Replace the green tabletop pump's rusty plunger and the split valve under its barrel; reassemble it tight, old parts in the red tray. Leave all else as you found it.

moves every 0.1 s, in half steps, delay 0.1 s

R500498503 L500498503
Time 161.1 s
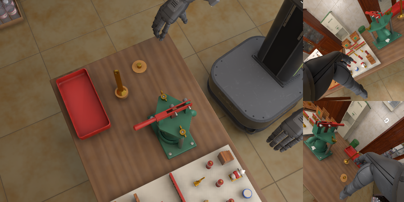C567 R513723402500600500419500441081t513490603i518589604m503590605r489590602l476588586e523669492 L589729321500600500581500559080t513510603i518411604m503410605r489410602l476412586e683695334

R503500503499500499500
R511500498496502493500
R527502491489506480500e500500497
R547502483481512465500e500500500
R569500474472518447500e501498501
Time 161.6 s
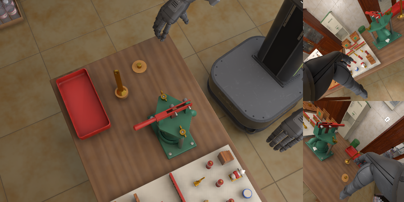C567 R515723402504600498419502442081t513490603i518589604m503590605r489590602l476588586e523670492 L589729321500600500581500559080t513510603i518411604m503410605r489410602l476412586e683695334

R589494466466526428500e500500503
R606482458462536410500e500500503
R618462453460546393500e500500503
R623440447459558374500e498502504
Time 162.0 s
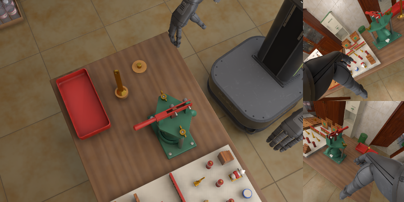C567 R529723395537590479416523451081t513490603i518589604m503590605r489590602l476588586e523669492 L589729321500600500581500559080t513510603i518411604m503410605r489410602l476412586e683695334

R617414443462568357500e500500506
R600390442467578339500e498504507
R571370442476586325500e498504507
R536360445484592313500e498504507
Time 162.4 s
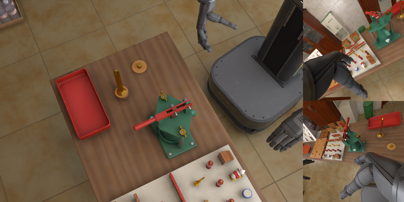C567 R550709385573537442438572468081t513490603i518589604m503590605r489590602l476588586e523669493 L589729321500600500581500559080t513510603i518411604m503410605r489410602l476412586e683695334

R496362452491596300500e498504507
R457378460500598292500
R425406472506596287500
R404444486509596284500
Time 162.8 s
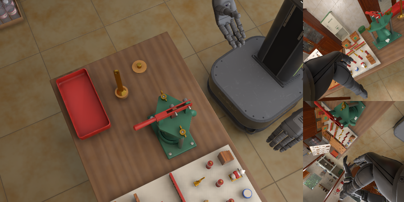C567 R551685374529468410524594474081t513490603i518589604m503590605r489590602l476588586e524668494 L589729321500600500581500559080t513510603i518411604m503410605r489410602l476412586e683694334

R395486499511596284500
R399526515514596290500
R414560531515596300500
R436584546516598312500
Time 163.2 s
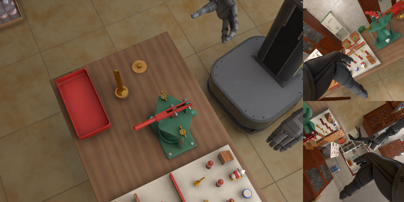C567 R532680373445493417581522445081t513490603i518589604m503590605r489590602l476588586e524668495 L589729321500600500581500559080t513510603i518411604m503410605r489410602l476412586e683694334

R460598560518598327500
R482602569521596344500e500500497
R503598574523592361500e503496497
R519590576525588381500e503492497
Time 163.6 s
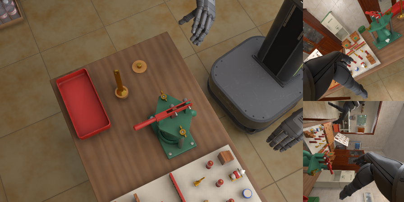C567 R523697382439566455529466410081t513490603i518589604m503590605r489590602l476588586e523669495 L589729321500600500581500559080t513510603i518411604m503410605r489410602l476412586e683694334

R529576575527580400500e503494497
R535562569527570420500e502496496
R535548561525558436500e502496496
R530534549521544453500
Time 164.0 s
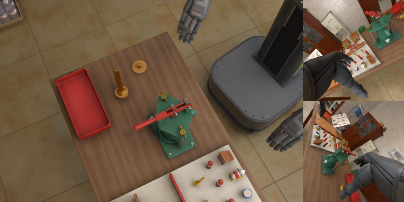C567 R528711395478597487467480408081t513490603i518589604m503590605r489590602l476588586e524668495 L589730321500600500581500559080t513510603i518411604m503410605r489410602l476412586e683695334

R521522535517532468500
R512512522
hold
R503500506500502497500
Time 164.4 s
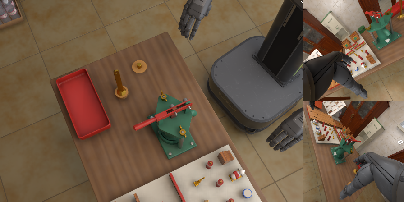C567 R532716401499600500445499416081t513490603i518589604m503590605r489590602l476588586e524667494 L589729321500600500581500559080t513510603i518411604m503410605r489410602l476412586e683694334

hold
hold
R500500503500500500500
hold
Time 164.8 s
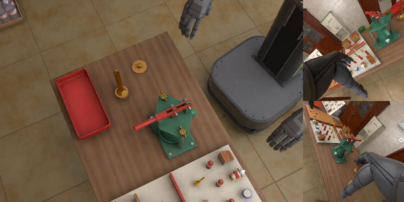C567 R532716402500600500444500417081t513490603i518589604m503590605r489590602l476588586e524667495 L589729321500600500581500559080t513510603i518411604m503410605r489410602l476412586e683695334

hold
R501498504
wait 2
L496496507500502500500
L474486527500508503500
L437470564501518504500e448468486
L402452611503530506500e410440483
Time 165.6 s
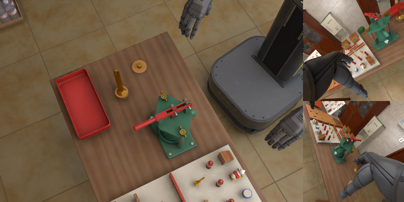C567 R533716402500600500444500417081t513490603i518589604m503590605r489590602l476588586e524667495 L587728323500600500582500557080t513510603i518411604m503410605r489410602l476412586e682694333

L383442653501540504500e384418488
L388442673499542501500e374402500
L411452671499540499500e382402514
L439466642497530497500e403414522
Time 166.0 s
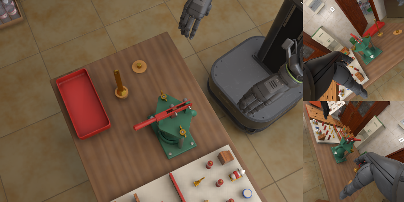C567 R532716402500600500444500417081t513490603i518589604m503590605r489590602l476588586e524667495 L568720346498600501592501539080t513510603i518411604m503410605r489410602l476412586e666683331

R503500503 L466480595499520496500e436442519
L486490549
L497496520
hold
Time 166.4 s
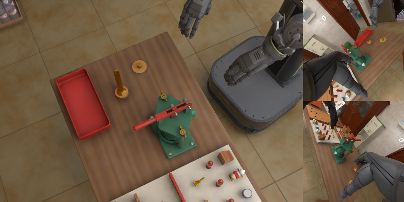C567 R532716402500600500445500417081t513490603i518589604m503590605r489590602l476588586e524667495 L562717361501600500596500528080t513510603i518411604m503410605r489410602l476412586e653671334

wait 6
L503498503
hold
hold
hold
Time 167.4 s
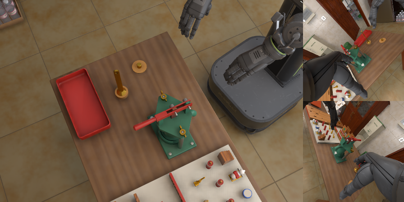C567 R532717402500600500444500417081t513490603i518589604m503590605r489590602l476588586e524667495 L562716362500600500596500528080t513510603i518411604m503410605r489410602l476412586e653671334

B501501499
B507505497
B516513492
B526521486
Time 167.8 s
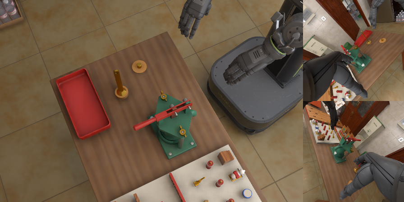C567 R532716402500600499444499417081t513490603i518589604m503590605r489590602l476588586e524667494 L561716361500600500596500527080t513510603i518411604m503410605r489410602l476412586e652671333

B536528481
B543533478
B548537475
R501498501 B551539474
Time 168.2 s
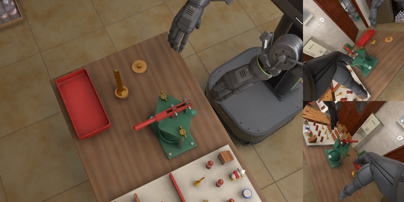C567 R523717388500600500439500420081t513490603i518589604m503590605r489590602l476588586e521667483 L550717345500600500598499522080t513510603i518411604m503410605r489410602l476412586e641671316

B552540473
B551539474
B547536476
B541531479
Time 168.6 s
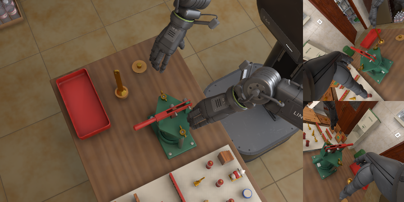C567 R510717371500600500433500425081t513490603i518589604m503590605r489590602l476588586e515667466 L533717326500600500599500514080t513510603i518411604m503410605r489410602l476412586e622671290

B532525483
B523518488
B513510493
hold
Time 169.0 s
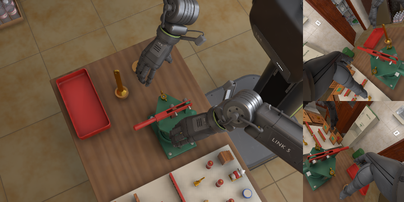C567 R501717361500600500430500429081t513490603i518589604m503590605r489590602l476588586e511667455 L523717316501600500600499510080t513510603i518411604m503410605r489410602l476412586e608671274

hold
hold
hold
hold
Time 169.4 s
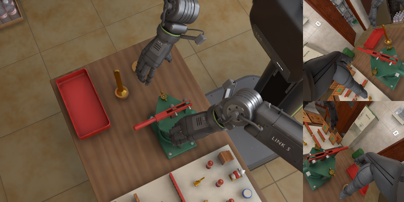C567 R502716362500600500430500429081t513490603i518589604m503590605r489590602l476588586e510667454 L523716317500600500600500510080t513510603i518411604m503410605r489410602l476412586e607671272

hold
hold
hold
hold
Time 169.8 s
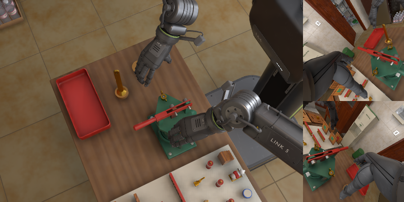C567 R501716361500600500430500429081t513490603i518589604m503590605r489590602l476588586e510667454 L523716316500600500600500510080t513510603i518411604m503410605r489410602l476412586e607671272

hold
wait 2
Ri499500500m500490501r500495501l500499500
Ri497500500m500463490r500472499l501485506
Ri496500500m501451469r501448478l504459500
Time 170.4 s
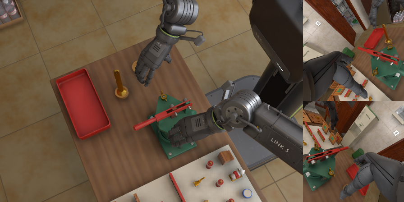C567 R501716361500600500430500429081t513490603i518589604m503587606r489589602l476587586e510667454 L523716316500600500600500510080t513510603i518411604m503410605r489410602l476412586e607671272

Ri496500500m502464462r502454460l506448479
Rm501484471r501475458l504464462
Rm501496488r500494476l501487466
Rm500498494r500499493l500500484
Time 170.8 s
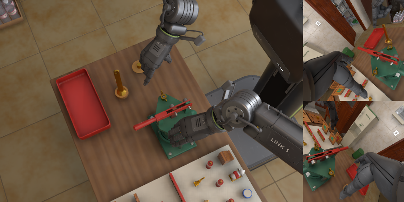C567 R501716361500600500430500429061t513490603i513588604m505538569r491534566l482533568e510667454 L523716316500600500600500510080t513510603i518411604m503410605r489410602l476412586e607671272

Rr500500498l500500495
Rm500500497r501500498l501500498
Li499500500m500510501r500506501l500501500
Li497500500m500537490r500528499l501515506
